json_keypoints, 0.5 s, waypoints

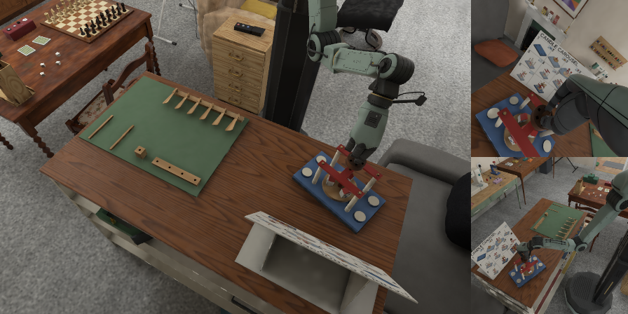R 595 353 1109, 0 0 -100, 100 -9 0, 3, tips 20 40 148, 21 70 150, 8 54 76, -14 52 68. Base. Camera 1226 194 1851, -53 -20 -82, -38 92 2
{"arm": {"points": [594.8, 353.3, 1229.4, 583.8, 354.4, 1109.4, 606.7, 352.2, 1109.5], "thumb": [20.0, 39.9, 148.3], "index": [21.4, 69.9, 149.8], "middle": [8.2, 54.1, 76.0], "ring": [-13.5, 51.7, 67.6]}, "base": [0.0, 0.0, 0.000]}

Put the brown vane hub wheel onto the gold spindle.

{"arm": {"points": [594.8, 353.4, 1226.6, 584.6, 354.5, 1106.6, 606.1, 352.5, 1106.6], "index": [21.4, 70.0, 149.9], "middle": [8.2, 54.0, 75.8], "ring": [-13.5, 51.8, 67.7]}, "base": [0.2, 0.0, 0.000]}
